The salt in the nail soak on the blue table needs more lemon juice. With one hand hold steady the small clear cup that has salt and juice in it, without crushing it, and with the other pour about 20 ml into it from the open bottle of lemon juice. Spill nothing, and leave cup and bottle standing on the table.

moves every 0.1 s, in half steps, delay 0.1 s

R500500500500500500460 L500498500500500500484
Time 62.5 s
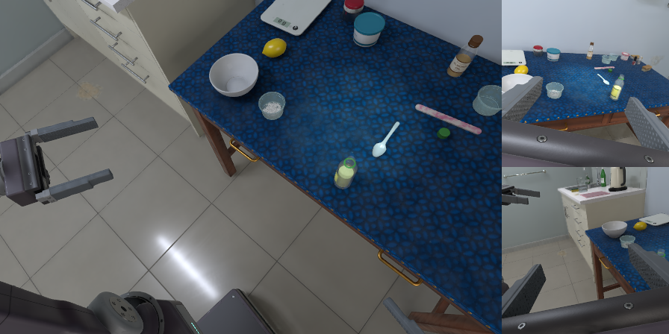C565 R522624244447520582582490556110e505578175 L417617318587524543544504410110e402576251

R502504504500500500460 L506502504
R505510512500502500460 L515508511498498502500
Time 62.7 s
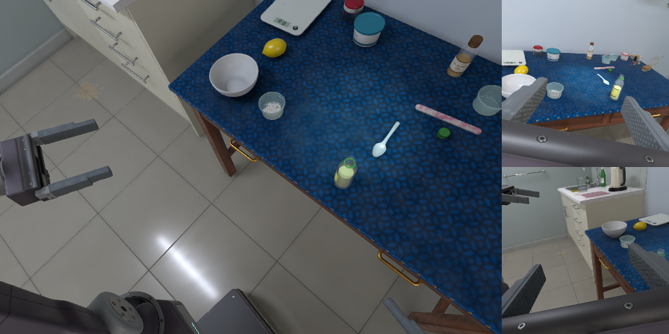C565 R522624244447520582582490556109e505578175 L417617318587524543544504410094e402576251

R510524525500506502472 L532520526494496506500
R516540539500510502500 L551532541491492511500
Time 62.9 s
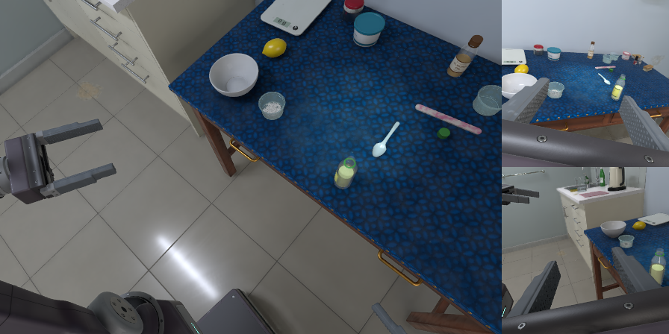C565 R522625246448520583583490555068e506578175 L419618319586525544544504410094e403575251

R521552551500512502500 L566542554489490515500
R524556559500514502500 L572548562489490515500
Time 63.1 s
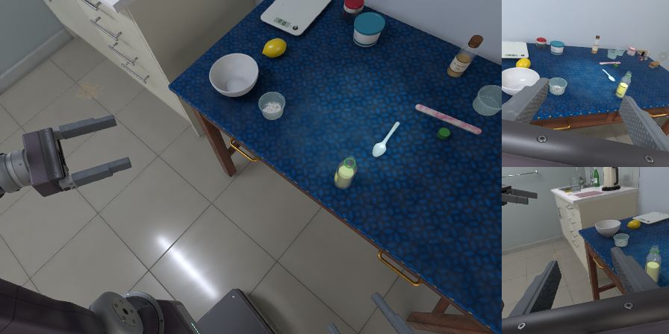C565 R524630251451519585585491552068e508579177 L425622324584530545547502412094e405575251

R524560563498516504500 L574550563487488515500
R522560563498516504500 L572550564487488517500
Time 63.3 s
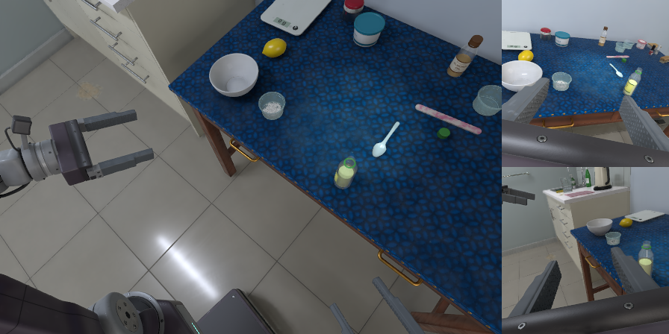C565 R526636257454518587587492548068e512582180 L433628331581536546549501413094e408575251

R524560563500516502500 L572550564487488517500
R524562563500516502500 L574550563489488517500
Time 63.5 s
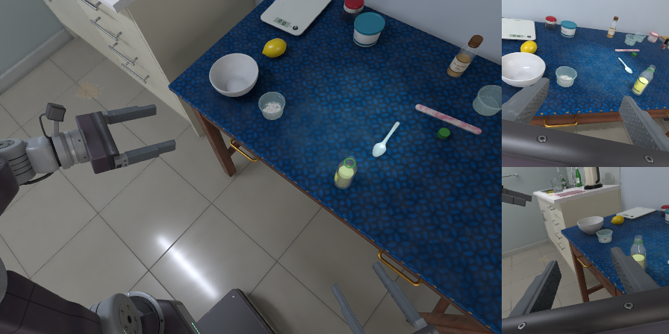C565 R529643264459518589590493543068e516584184 L440633338577544547552500415094e410575253

R524562563498516502500 L574548563489488515500
R524560561498516502500 L572548564487486515500
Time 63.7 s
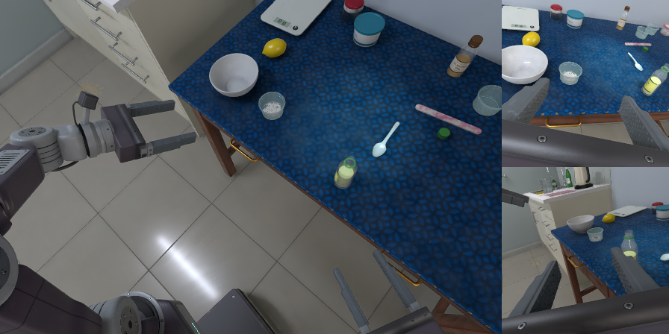C565 R531650271463518591592494538068e519588188 L448638345572550548556499417094e412575256

R524558561500516502500 L572548564487486517500
R522558563500516502500 L572548562489488517500
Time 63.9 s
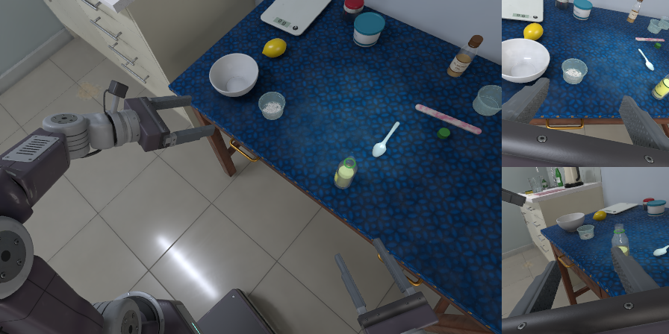C565 R534656278468518593594495534068e522592193 L456644351567556548560498420094e414576260

R522558565500516502500 L572550562489488515500
R520556565500516502500 L570552562489488515500
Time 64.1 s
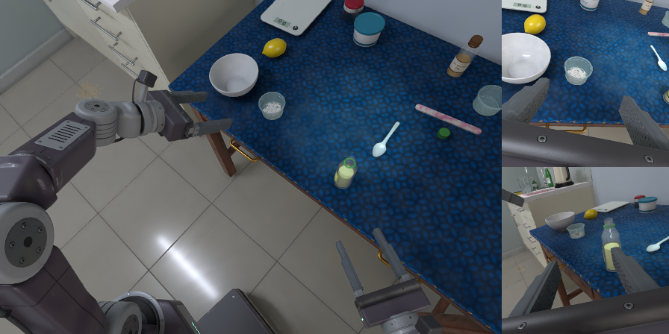C565 R536662284472517594596496529068e524597198 L464649358562562548563498422094e418578266

R518552567500516504500 L570554562489488515500
R516548571500516504500 L568556560489488515500
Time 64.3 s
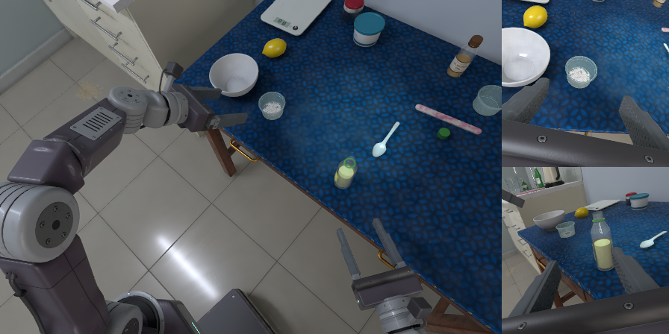C565 R538668292477517596597497524068e526602203 L471655364556568547566498425094e422582273

R513540571498514502500 L562558556489488515500
R506532570498514502500 L553560551491488515500
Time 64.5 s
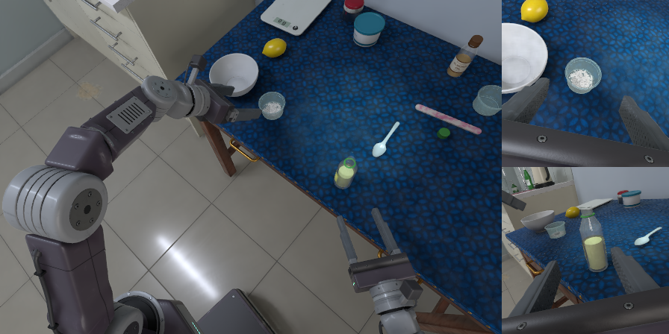C565 R539674299482517597598499519068e526607208 L479661371550573546569499427094e427587280

R504518556500512502500 L539552540493492510500
R500508538500510500500 L524536525494494506500
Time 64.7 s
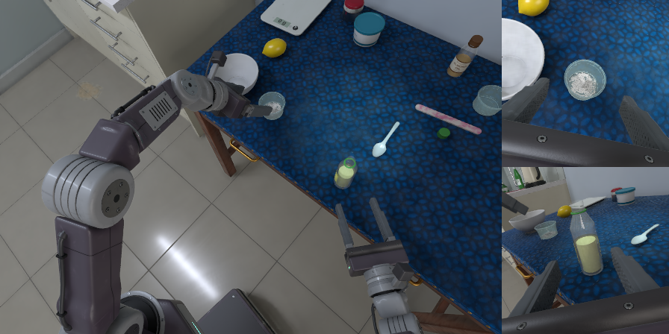C565 R540677307485518597599500515068e525611213 L484668376545577545571499430094e433594286

R499500520 L509520511498496504500
hold
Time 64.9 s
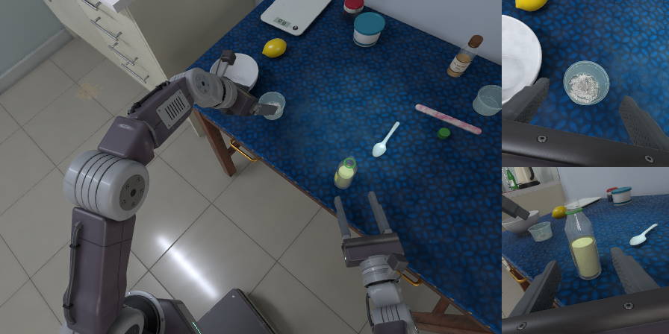C565 R540678310488518598599500513068e524613216 L486671378543579544572499431094e436598290

hold
hold
